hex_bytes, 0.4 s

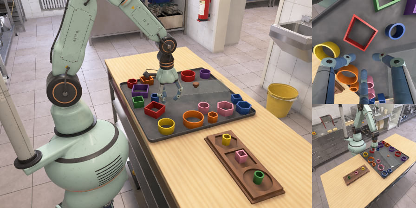R 44 620 966, 5 100 -3, 58 -1 81, 47, tips 0 -31 146, 27 15 146, -27 16 146. Base. Camera 705, -1 56 83, 100 1 0

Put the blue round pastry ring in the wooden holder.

C629928298057ED83AAB3800800800800800800800800800800800800
